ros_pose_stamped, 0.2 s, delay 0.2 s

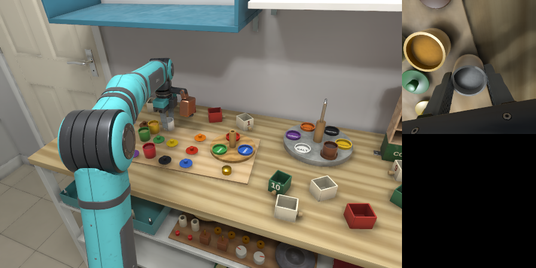R 805 -1 42, 0 0 -100, 95 -33 0, 44. Camera -154 -244 641, 82 10 -57, 8 -100 -6
pose: {position: {x: 0.8048, y: -0.0007, z: 0.0418}, orientation: {x: -0.814, y: -0.581, z: -0.001, w: 0.001}}
gripper: {position: 0.0439}

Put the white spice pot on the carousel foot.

pose: {position: {x: 0.8000, y: -0.0192, z: 0.0764}, orientation: {x: -0.814, y: -0.581, z: -0.001, w: 0.001}}
gripper: {position: 0.0340}
